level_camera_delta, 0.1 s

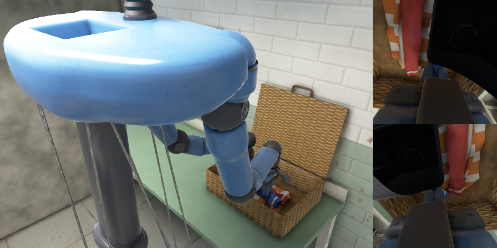R 326 865 978, 1 100 1, 75 -2 67, 6. L 246 872 1068, 2 100 1, -74 2 -67, 15. Base. Camera 1772, -1 47 88, 100 3 0

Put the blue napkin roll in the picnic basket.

R499516499499500501501 L499514499499501501499 B500500500
